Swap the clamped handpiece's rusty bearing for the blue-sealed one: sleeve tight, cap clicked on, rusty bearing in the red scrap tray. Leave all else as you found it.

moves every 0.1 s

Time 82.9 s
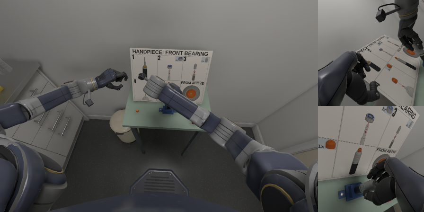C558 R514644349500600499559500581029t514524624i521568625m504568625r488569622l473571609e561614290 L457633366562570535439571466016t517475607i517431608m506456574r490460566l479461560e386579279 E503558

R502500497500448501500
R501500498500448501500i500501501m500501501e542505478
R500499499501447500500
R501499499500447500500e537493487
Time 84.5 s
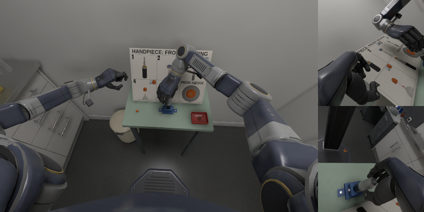C558 R514644348500600500441500419030t515524624i521569626m504569626r488570622l473572609e571587308 L457633366562570535439571466016t517475607i517431608m506456574r490460566l479461560e385579279 E503558

R500498498500475500500
Ri500494500m500494500r500494500
R503500499t501500500i500498500m500499500r500496500l500495500
Rt501507498i500495498m500499499r500495500l500494500
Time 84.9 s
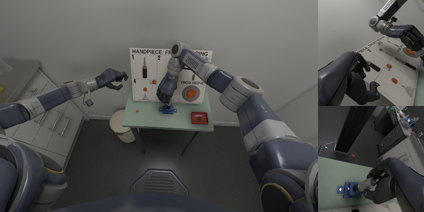C558 R514644348500600500453500412023t515527624i521565626m504564626r488563622l473565609e564584311 L457633366562570535439571466016t517475607i517431608m506456574r490460566l479461560e385579279 E503558

Rt502513496i500491497m500498498
R501500499500507500500t502517495i500489496m500496498
R501500499500527500500t502515496e528510489
R502500498501545500500i499488497r500499500l500499500
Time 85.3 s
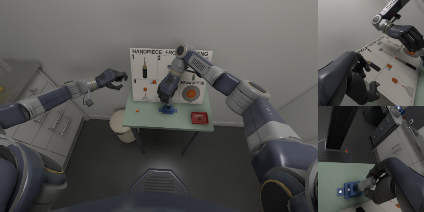C558 R514644348500600500430500429019t514530624i522565625m504562624r488559622l473561609e570586309 L457633366562570535439571466016t517475607i517431608m506456574r490460566l479461560e386579279 E503558

R502500498500552500500e546525472
R502500498500553500500
R501500498500552500500
R501500498500552500500e528520466
